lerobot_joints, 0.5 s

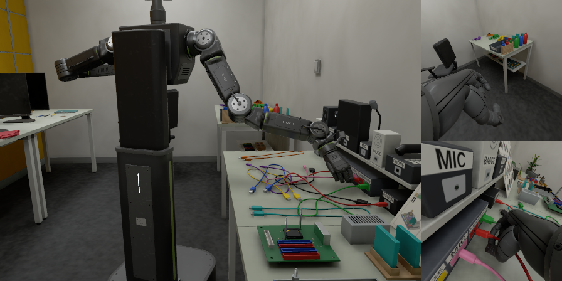R joints -24 26 77 57 -10 -52 103, -71 -767 24, 15 -41 -90, -94 -34 0, 0, tips 13 34 89, 16 42 90, 5 36 58, -8 34 52, -18 33 47. L joints -29 70 21 127 71 -47 43, 423 301 262, 4 -50 -87, -100 -9 0, 20, tips 14 -17 91, 14 -62 91, 5 -36 62, -8 -34 55, -18 -33 50. Torso joints 821. Base. Camera -1170 -661 404, 92 33 -22, 33 -94 -1
{"right_j1.pos": -23.9, "right_j2.pos": 26.3, "right_j3.pos": 77.1, "right_j4.pos": 56.7, "right_j5.pos": -9.8, "right_j6.pos": -52.5, "right_j7.pos": 103.1, "right_grip.pos": 0, "right_thumb_x.pos": 13.2, "right_thumb_y.pos": 34.0, "right_thumb_z.pos": 88.9, "right_index_x.pos": 16.4, "right_index_y.pos": 42.2, "right_index_z.pos": 89.9, "right_middle_x.pos": 5.0, "right_middle_y.pos": 36.4, "right_middle_z.pos": 57.9, "right_ring_x.pos": -8.1, "right_ring_y.pos": 34.1, "right_ring_z.pos": 52.0, "right_little_x.pos": -17.8, "right_little_y.pos": 33.1, "right_little_z.pos": 47.0, "left_j1.pos": -29.3, "left_j2.pos": 70.3, "left_j3.pos": 20.9, "left_j4.pos": 126.9, "left_j5.pos": 71.0, "left_j6.pos": -46.5, "left_j7.pos": 43.2, "left_grip.pos": 25, "left_thumb_x.pos": 13.8, "left_thumb_y.pos": -16.6, "left_thumb_z.pos": 90.6, "left_index_x.pos": 13.6, "left_index_y.pos": -61.7, "left_index_z.pos": 91.4, "left_middle_x.pos": 5.3, "left_middle_y.pos": -36.3, "left_middle_z.pos": 62.0, "left_ring_x.pos": -8.3, "left_ring_y.pos": -34.1, "left_ring_z.pos": 55.4, "left_little_x.pos": -17.9, "left_little_y.pos": -32.6, "left_little_z.pos": 50.1, "t1.pos": 821.2, "forward.pos": 0.0, "left.pos": 0.0, "turn_left.pos": 0.0}

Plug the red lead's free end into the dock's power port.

{"right_j1.pos": -22.3, "right_j2.pos": 30.6, "right_j3.pos": 76.4, "right_j4.pos": 49.0, "right_j5.pos": -10.7, "right_j6.pos": -49.4, "right_j7.pos": 103.9, "right_grip.pos": 0, "right_thumb_x.pos": 14.6, "right_thumb_y.pos": 35.3, "right_thumb_z.pos": 89.1, "right_index_x.pos": 16.2, "right_index_y.pos": 40.8, "right_index_z.pos": 90.1, "right_middle_x.pos": 5.0, "right_middle_y.pos": 36.6, "right_middle_z.pos": 55.2, "right_ring_x.pos": -8.1, "right_ring_y.pos": 35.0, "right_ring_z.pos": 49.6, "right_little_x.pos": -18.0, "right_little_y.pos": 34.2, "right_little_z.pos": 44.9, "left_j1.pos": -29.0, "left_j2.pos": 70.6, "left_j3.pos": 20.4, "left_j4.pos": 127.1, "left_j5.pos": 70.7, "left_j6.pos": -46.5, "left_j7.pos": 43.7, "left_grip.pos": 25, "left_thumb_x.pos": 13.8, "left_thumb_y.pos": -16.6, "left_thumb_z.pos": 90.6, "left_index_x.pos": 13.6, "left_index_y.pos": -61.7, "left_index_z.pos": 91.4, "left_middle_x.pos": 5.3, "left_middle_y.pos": -36.3, "left_middle_z.pos": 62.0, "left_ring_x.pos": -8.3, "left_ring_y.pos": -34.1, "left_ring_z.pos": 55.4, "left_little_x.pos": -17.9, "left_little_y.pos": -32.6, "left_little_z.pos": 50.1, "t1.pos": 821.2, "forward.pos": 0.0, "left.pos": 0.0, "turn_left.pos": 0.0}
